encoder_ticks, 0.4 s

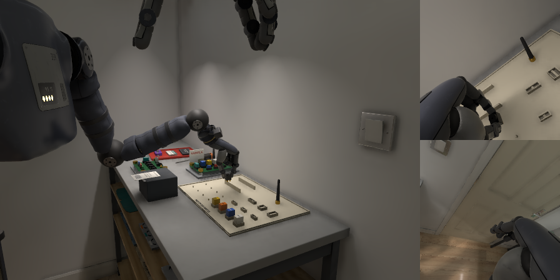R joints 118 73 -77 131 91 -95 58, 400 -270 453, 0 0 -100, 100 0 0, 96, tips 15 -12 123, 21 106 124, 4 106 125, -13 107 122, -28 104 102. L joints 6 26 0 111 10 -83 30, 511 359 86, 1 0 -100, -92 -40 -1, 5, tips 15 -33 124, 16 -60 125, 7 -45 63, -10 -43 56, -22 -41 51. Torso joints 819. Base. Camera 390 -574 414, 6 97 -21, 100 -6 0
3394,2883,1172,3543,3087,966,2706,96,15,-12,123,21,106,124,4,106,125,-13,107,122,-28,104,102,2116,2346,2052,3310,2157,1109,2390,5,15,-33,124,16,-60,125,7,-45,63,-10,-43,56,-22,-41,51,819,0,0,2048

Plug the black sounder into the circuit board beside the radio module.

3393,2884,1172,3543,3086,966,2706,96,15,-12,123,21,106,124,4,106,125,-13,107,122,-28,104,102,1955,2432,2214,3372,2294,1164,2337,0,19,-64,109,22,-29,109,7,-45,63,-10,-42,56,-21,-41,51,819,0,0,2048
